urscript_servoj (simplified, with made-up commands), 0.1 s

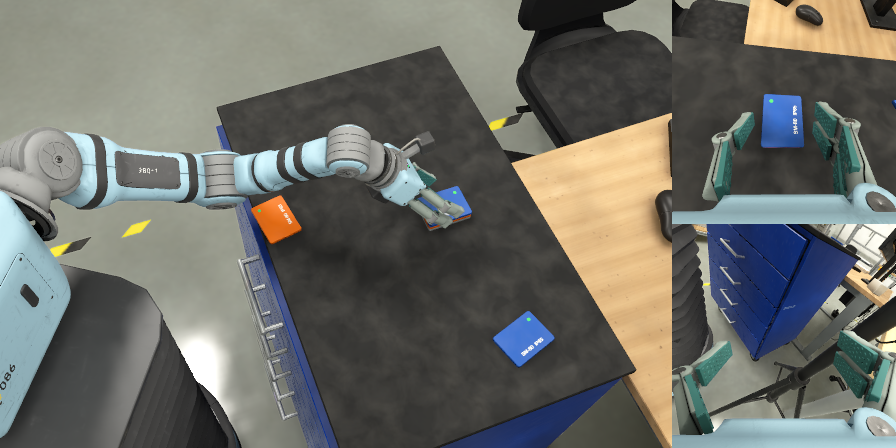R joints 23 39 41 101 -92 46, 414 -323 766, 31 86 -41, 91 -14 39, 120. L joints 37 31 88 14 -85 -149, 563 446 912, 61 28 -74, 54 -83 13, 75. Torso joints 280. Camera 544 -219 1900, -12 50 -86, 97 23 0
right: servoj([0.4076, 0.6780, 0.7141, 1.7621, -1.6016, 0.7960])
right: rq_move(0)
left: servoj([0.6423, 0.5378, 1.5392, 0.2502, -1.4883, -2.6076])
left: rq_move(95)
set_torso([0.280])

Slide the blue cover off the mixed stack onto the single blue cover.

right: servoj([0.4083, 0.6775, 0.7110, 1.7615, -1.6020, 0.7936])
left: servoj([0.6195, 0.5334, 1.5326, 0.2459, -1.4591, -2.6028])
